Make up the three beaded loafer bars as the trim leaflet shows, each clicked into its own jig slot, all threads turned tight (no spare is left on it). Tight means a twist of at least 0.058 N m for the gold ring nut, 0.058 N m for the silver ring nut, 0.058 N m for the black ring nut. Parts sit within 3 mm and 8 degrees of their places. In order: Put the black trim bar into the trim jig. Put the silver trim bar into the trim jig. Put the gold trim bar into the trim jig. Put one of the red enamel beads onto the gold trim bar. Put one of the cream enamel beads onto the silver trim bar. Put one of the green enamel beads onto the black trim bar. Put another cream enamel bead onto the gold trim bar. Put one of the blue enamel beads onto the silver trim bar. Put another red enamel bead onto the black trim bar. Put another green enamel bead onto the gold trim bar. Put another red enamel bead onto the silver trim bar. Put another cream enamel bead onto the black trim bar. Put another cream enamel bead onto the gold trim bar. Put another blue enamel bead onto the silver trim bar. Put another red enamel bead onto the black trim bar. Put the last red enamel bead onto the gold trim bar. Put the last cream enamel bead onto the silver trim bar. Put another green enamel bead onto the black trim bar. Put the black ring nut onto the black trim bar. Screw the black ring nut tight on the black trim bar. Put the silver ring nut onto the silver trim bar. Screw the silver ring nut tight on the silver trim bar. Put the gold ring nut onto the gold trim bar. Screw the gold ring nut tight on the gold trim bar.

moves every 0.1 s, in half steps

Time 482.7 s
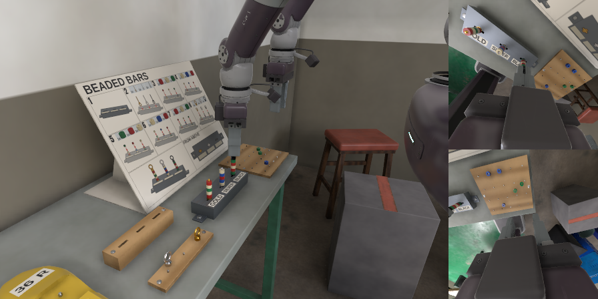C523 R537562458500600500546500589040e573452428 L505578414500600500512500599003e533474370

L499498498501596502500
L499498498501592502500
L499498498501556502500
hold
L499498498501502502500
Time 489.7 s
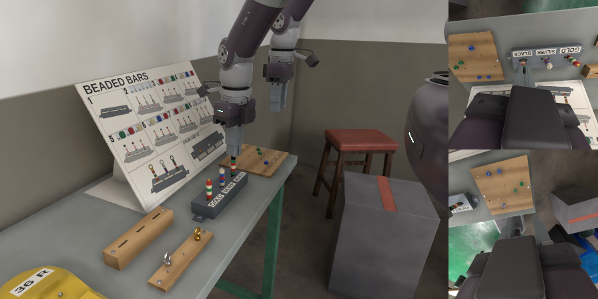C523 R537562458500600500546500589040e573452428 L505578414500600500432500426005e533474370

hold
L501498497
L501496497500498500500
hold
hold
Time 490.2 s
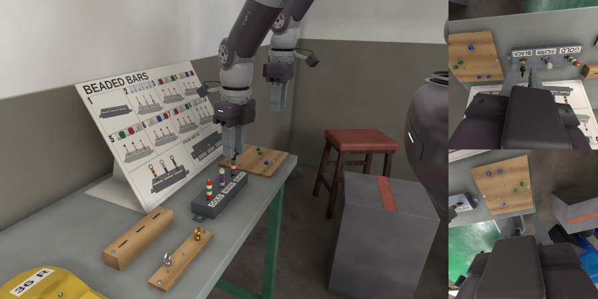C523 R537562458500600500546500589040e573452428 L504578414500600500433500426027e533474370

L501496497502476499500
L501496497502432499500
L501498497500402500500
L501498497500394500500
L499498498502392499500
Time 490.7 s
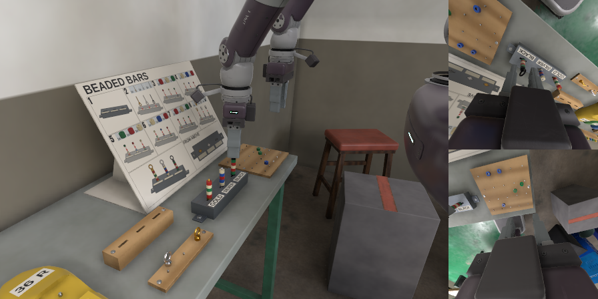C523 R537562458500600500546500589040e573452428 L505578414499600500501500400027e533474370

L499498498502392499500
L501498497502390499500
L501498497502392499500
L501498497501392497500
L501498496501394497500
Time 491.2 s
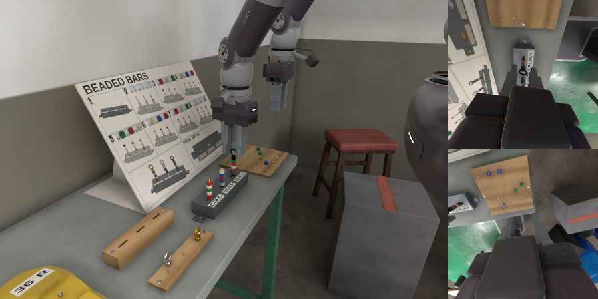C523 R537562458500600500546500589040e573452428 L504578414500600501586500449027e533474370

L501500496500394500500
L501500497500392500500
L501498497501394497500
L501496497502394499500
L501498497502392499500
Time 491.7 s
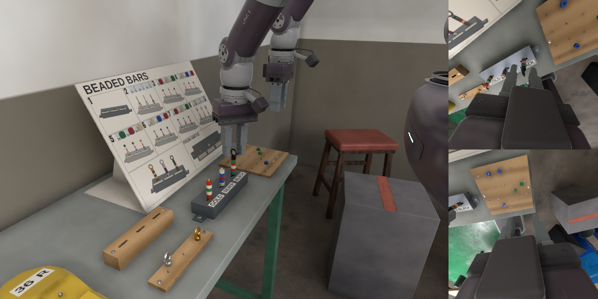C523 R537562458500600500546500589040e573452428 L504578414499600500588501548027e533474370

L501498497502392499500
L501498497501392497500
L501498497501394497500
L499500498502394499500
L499498498502394499500
